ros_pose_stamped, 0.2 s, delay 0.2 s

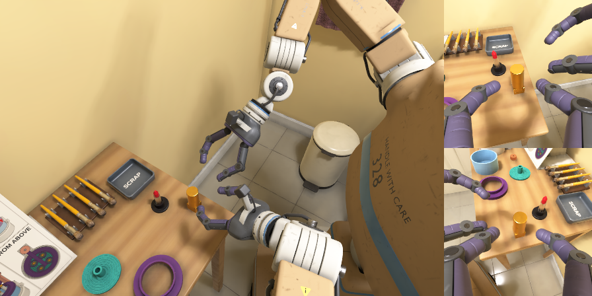R 439 -105 138, 55 56 -62, 71 -71 0, 48, tips 0 -32 146, 0 32 146. L 429 -23 125, 69 -53 -48, -61 -79 0, 47, tips 0 32 146, 0 -31 147. Base. Camera 387 259 666, 5 -63 -78, -100 -9 1
right_pose: {position: {x: 0.4385, y: -0.1054, z: 0.1378}, orientation: {x: -0.830, y: -0.345, z: -0.404, w: 0.169}}
right_gripper: {position: 0.0476}
right_thumb: {thumb_x: 0.0000, thumb_y: -0.0324, thumb_z: 0.1457}
right_index: {index_x: 0.0000, index_y: 0.0318, index_z: 0.1465}
left_pose: {position: {x: 0.4294, y: -0.0234, z: 0.1245}, orientation: {x: 0.814, y: -0.278, z: 0.482, w: 0.164}}
left_gripper: {position: 0.0469}
left_thumb: {thumb_x: 0.0000, thumb_y: 0.0321, thumb_z: 0.1459}
left_index: {index_x: 0.0000, index_y: -0.0314, index_z: 0.1467}
base: {forward: 0.0000, left: 0.0000, turn_left: 0.000}

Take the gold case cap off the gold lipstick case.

right_pose: {position: {x: 0.4382, y: -0.1053, z: 0.1184}, orientation: {x: -0.830, y: -0.345, z: -0.404, w: 0.168}}
right_gripper: {position: 0.0479}
right_index: {index_x: 0.0000, index_y: 0.0316, index_z: 0.1460}
left_pose: {position: {x: 0.4292, y: -0.0234, z: 0.1046}, orientation: {x: 0.814, y: -0.279, z: 0.482, w: 0.164}}
left_gripper: {position: 0.0471}
left_index: {index_x: 0.0000, index_y: -0.0312, index_z: 0.1468}
base: {forward: 0.0000, left: -0.0001, turn_left: 0.000}
